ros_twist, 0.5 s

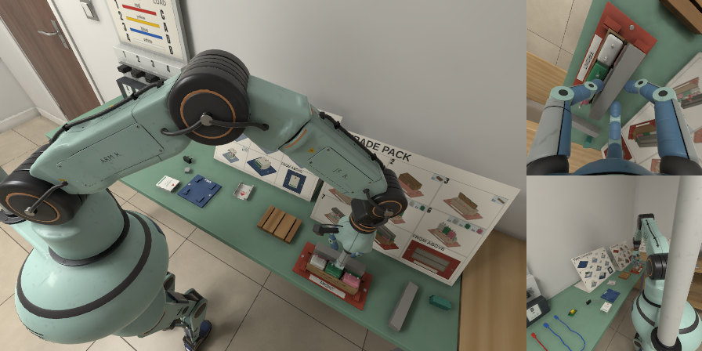R 293 -532 922, -4 3 -100, 100 2 -4, 35, tips 0 -27 147, 21 13 146, -20 14 146. Base. Camera -69 -494 1537, 59 34 -73, 52 -86 2

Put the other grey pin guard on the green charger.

twist: {linear: {x: 0.000, y: 0.000, z: 0.016}, angular: {x: 0.00, y: 0.00, z: 0.00}}
gripper: {position: 0.037}
thumb: {thumb_x: 0.000, thumb_y: 0.000, thumb_z: -0.002}
index: {index_x: 0.002, index_y: 0.000, index_z: 0.000}
middle: {middle_x: -0.005, middle_y: -0.003, middle_z: 0.001}
cmd_vel: {linear: {x: 0.000, y: 0.000}, angular: {z: 0.000}}
